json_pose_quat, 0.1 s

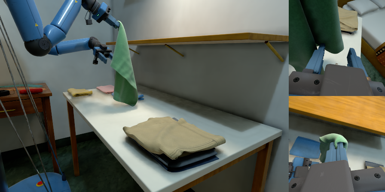R 550 -96 475, 84 0 -54, 23 -91 35, 4. L 511 -84 284, 12 -89 -44, -99 -14 1, 52. Base. Camera 102 -1091 350, 52 82 -25, 85 -53 0
{"right": {"position": [0.550, -0.096, 0.475], "rotation": [0.103, 0.857, 0.191, 0.468], "gripper": 0.004}, "left": {"position": [0.511, -0.084, 0.284], "rotation": [0.350, 0.641, -0.555, 0.399], "gripper": 0.052}, "base": [0.000, 0.000, 0.000]}

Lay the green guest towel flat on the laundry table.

{"right": {"rotation": [0.104, 0.856, 0.192, 0.468], "gripper": 0.003}, "left": {"position": [0.512, -0.098, 0.278], "rotation": [0.349, 0.641, -0.555, 0.400]}}
